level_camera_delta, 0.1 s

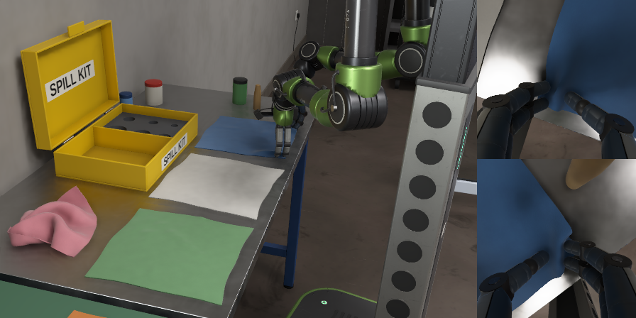R 196 696 1730, 0 100 0, 82 0 57, 17, tips 0 -18 145, 12 17 146, -12 16 146. L 150 696 1537, 0 100 0, -8 0 100, 18, tips 0 18 145, 12 -16 146, -12 -16 146. Base. Camera 713, 2 43 90, 100 -4 0

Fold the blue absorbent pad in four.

R497501498500500500495t500503501i500496501m500496501 L499501504500500500493t500496500i500504500m500504500
